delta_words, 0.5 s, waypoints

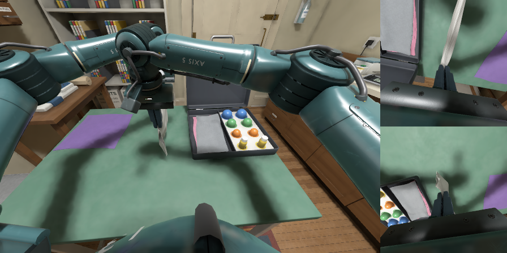R -100 247 308, -1 99 12, -100 0 -7, 2. L -112 247 485, 0 99 14, -100 1 -6, 2. Base. Head 6 40. Camera 418, 0 65 76, 100 0 0

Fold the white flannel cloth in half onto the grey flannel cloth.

R right 0 close 1 L right 0 tipaway 0 close 1 B535446501
